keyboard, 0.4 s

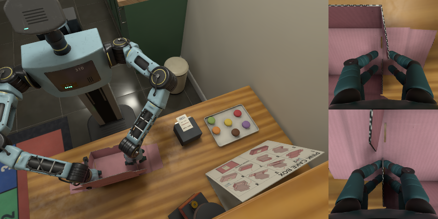R -330 988 114, 0 100 0, 95 0 30, 0, tips 19 -7 131, 19 6 131, -19 6 130, -19 -7 130. L -130 961 214, 0 100 0, 96 0 26, 19, tips 18 17 131, 19 -18 131, -19 -19 131, -19 20 131. Base. Camera 1795, 1 89 46, 100 -2 0

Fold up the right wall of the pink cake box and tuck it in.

L> x15 thumb 0 -6 0 index 0 6 0 middle 0 5 0 ring 0 -5 0
